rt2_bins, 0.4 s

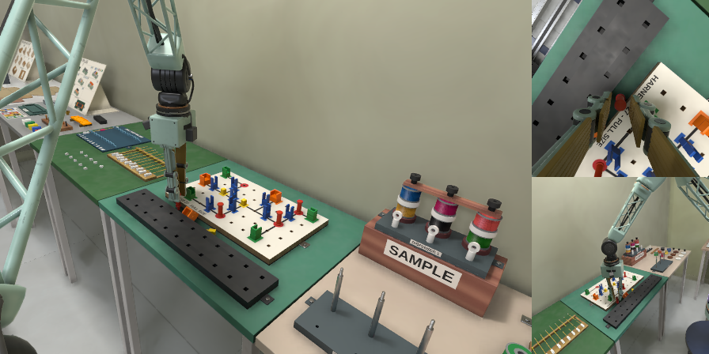R 597 515 46, 0 0 -100, 87 50 0, 31. Base. Camera 103 -249 530, 69 58 -43, 67 -74 7

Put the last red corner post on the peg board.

0 128 128 128 129 128 128 241 128 128 128
